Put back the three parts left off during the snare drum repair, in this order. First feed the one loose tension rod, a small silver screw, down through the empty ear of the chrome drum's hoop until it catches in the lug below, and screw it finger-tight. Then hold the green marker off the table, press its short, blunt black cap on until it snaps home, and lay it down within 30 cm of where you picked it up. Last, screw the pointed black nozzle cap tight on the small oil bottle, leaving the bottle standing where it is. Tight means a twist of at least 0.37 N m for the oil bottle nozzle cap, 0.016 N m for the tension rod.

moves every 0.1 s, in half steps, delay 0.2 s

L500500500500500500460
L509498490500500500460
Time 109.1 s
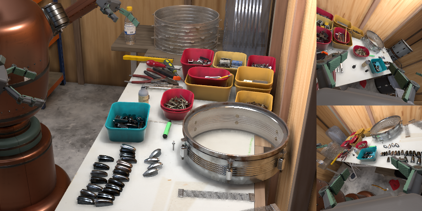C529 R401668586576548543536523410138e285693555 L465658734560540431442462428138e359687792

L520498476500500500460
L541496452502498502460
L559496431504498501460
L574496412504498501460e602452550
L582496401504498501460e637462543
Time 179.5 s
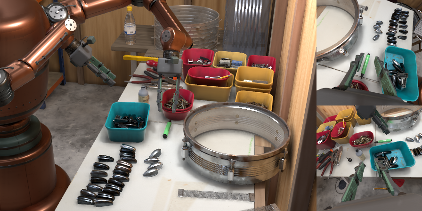C529 R453695666569572504503503400040e371664586 L508710633491584446401500516040e478626744

R531548560496506503500
R519532537498504502500
R510518521
hold
hold
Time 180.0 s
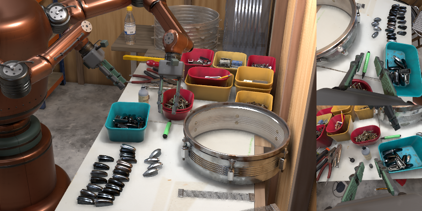C529 R460704678567574499499500400040e378665600 L508711634490584446402500519040e478627744

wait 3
L498498498
R498498498
hold
hold
R498498500
hold
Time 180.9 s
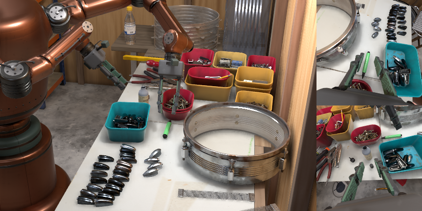C529 R460704678567574499499500400040e378665600 L508711634490584446402500519040e478627744

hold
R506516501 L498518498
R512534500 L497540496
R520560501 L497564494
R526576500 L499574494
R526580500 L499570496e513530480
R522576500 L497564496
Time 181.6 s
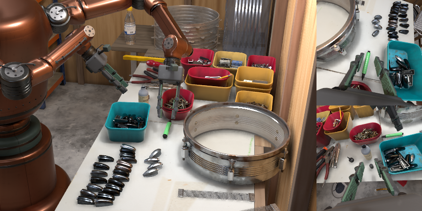C529 R463712678567574499499500400040e377669602 L508719633490584446402500519040e480631742

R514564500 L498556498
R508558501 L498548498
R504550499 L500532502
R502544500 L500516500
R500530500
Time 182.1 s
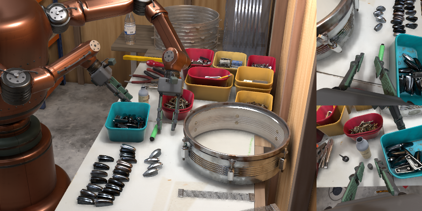C529 R466725678567574499499500400040e376675604 L508730633490584446402500519040e481636739

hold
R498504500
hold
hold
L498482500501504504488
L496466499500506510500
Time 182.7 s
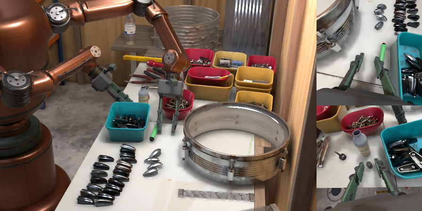C529 R466729678567574499499500400040e376676604 L508731633490584446402500519040e482636739

L489450496497512519500
L478448490497518527500
L467460483495522531500
L460474478496524533500
L460488478497520529500
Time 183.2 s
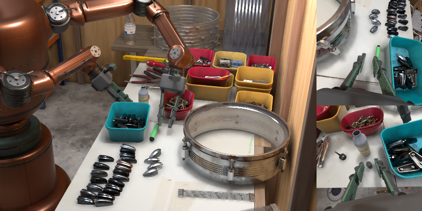C529 R466729678567574499499500400040e376676604 L505723632475581447404488527028e482637738

L469492483498516523500
L478496490498510514500
hold
hold
hold
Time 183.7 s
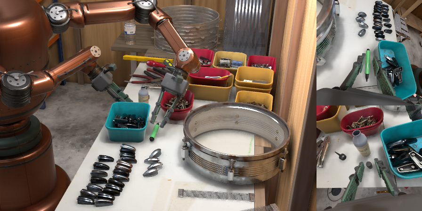C529 R466729678567574499499500400040e376676604 L499721629458575449411475537028e484642733

hold
hold
hold
L500502500
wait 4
L496510501500502498500
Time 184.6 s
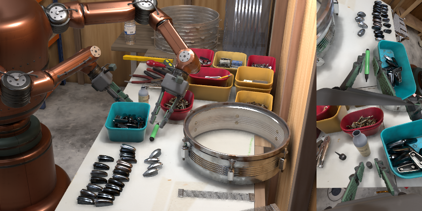C529 R466729678567574499499500400040e376676604 L499722629457575449411474537028e484643733

L496520501500504498500
L494530501
L494532501500504500500
L492530501
L492528501
L494520501499500494500
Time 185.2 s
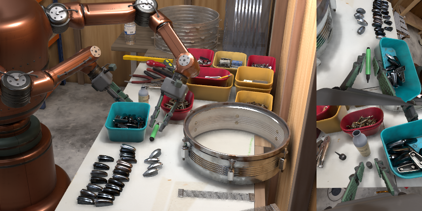C529 R466729678567574499499500400040e376676604 L498727629456575450412475539028e484646732

L498512500498500488500
L502506500497500480500
L504502499495500472500
L506504499495500470500
L506504499495500470500
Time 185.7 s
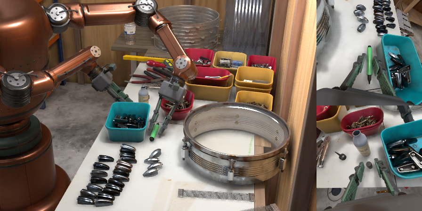C529 R466729678567574499499500400040e376676604 L498730629463578449410483540028e484645733

L504502499496500476500
L504502499497500480500
hold
hold
hold
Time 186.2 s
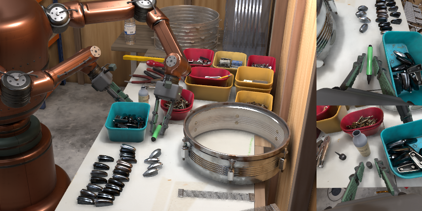C529 R466729678567574499499500400040e376676604 L499731629476581447408499540028e483641737

R500500500500500500460 L498498500500500500472
hold
hold
hold
hold
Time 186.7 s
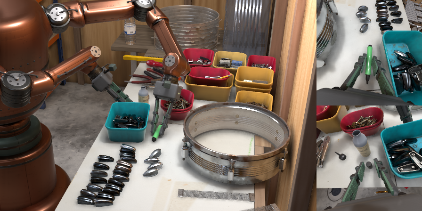C529 R466729678567574499499500400028e376676604 L499731629476581446408500540019e483641737

hold
hold
hold
hold
hold
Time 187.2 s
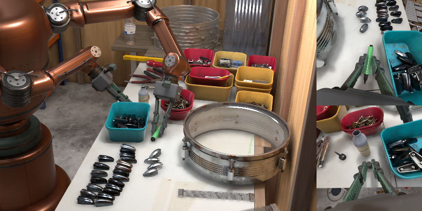C529 R466729678567574499499500400018e376677604 L499731629476581446408500540017e483641737

hold
hold
R498478498496496499500 L502478500502496500500
R496454499491494497500 L504452499504490499500
R495420497485488496500 L508414499508484501500
R495398495479484497500 L508392497513480502500
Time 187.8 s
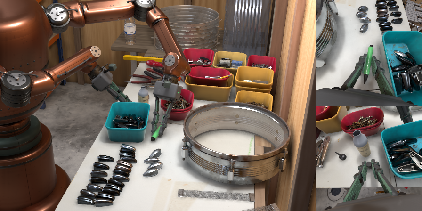C529 R466727678567574499500498400018e376675604 L500728629477581446408500538017e482639737

R502388486473480497500 L511390492516470501500
R508390476467476496500 L514404487523462502500
R515408469461470495500 L512430486527452503500
R520426464454466494500 L513452483529446503500
R526444463452462494500 L511470484531442505500e513486455
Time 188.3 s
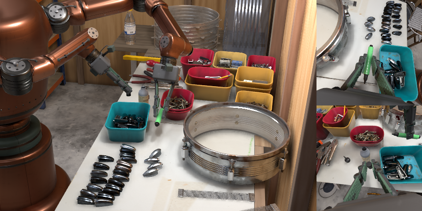C529 R467707675569572495514480403018e379660601 L502709627487587453402495518017e481629737

R529452458450462492500 L513480483533440502500
R533456454450462492500 L511482484533440502500
R534458452450460492500 L511486484535440502500
R534460452452460492500 L507488485533440502500
R534460452452460492500 L508488486533442502500
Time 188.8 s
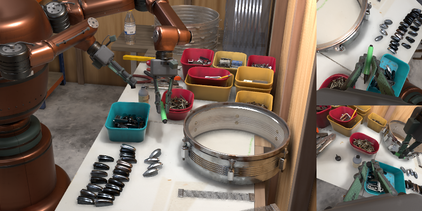C529 R473697667575566490536448422018e380645597 L504705624501596471403494477017e484628727

R534460452450462492500 L502484489529448501500
R534458452450462492500 L499480496523458502500
R533462456450462492500 L491476510514472502500
R529468458454464494500 L483474521
R528478461464470494500 L483480521504494499500
